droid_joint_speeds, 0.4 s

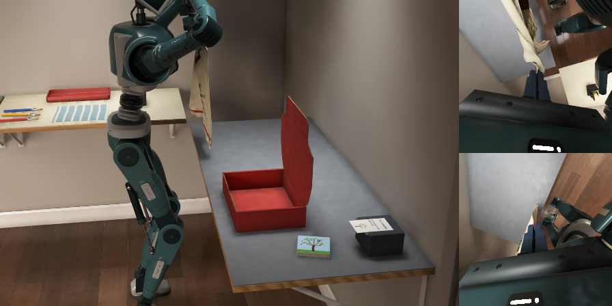R joints 125 42 -69 127 -49 106 -30, 254 -139 484, 14 0 -99, -81 -57 -11, 3. L joints 125 43 -70 126 130 -106 -32, 258 138 487, 14 -1 -99, -81 57 -12, 2. Torso joints 457. Base. Camera 35 -2467 996, 13 92 -38, 99 -14 -1

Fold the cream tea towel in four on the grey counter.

[-0.19, 0.03, -0.09, 0.04, -0.31, -0.06, -0.11, 1.00, -0.19, 0.02, -0.10, 0.02, -0.31, 0.05, -0.12, 0.99, 0.000, 0.000, 0.000, 0.000]
